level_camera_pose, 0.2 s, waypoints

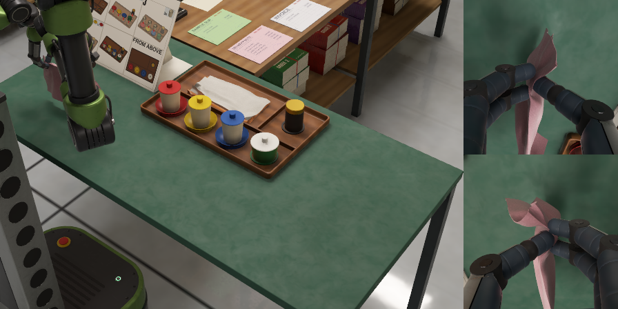R -438 1226 1669, 0 100 -1, -60 -1 -80, 0, tips 0 4 140, 12 15 144, -12 15 144. L -565 1227 1766, 0 100 -1, 54 1 84, 0, tips 0 0 143, 12 -14 146, -12 -16 144. Base. Camera 2168, 0 67 74, 100 1 0
R390807667500600499440499420000t500500500i500500500m500500500 L359807692500600499554501584000t500500500i500500500m500500500 B500500500

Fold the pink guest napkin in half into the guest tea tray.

R391807666500600500440500420000t500520486i500481492m500481492 L360806691499600499554501584000t500475482i500526488m500518493 B499451499
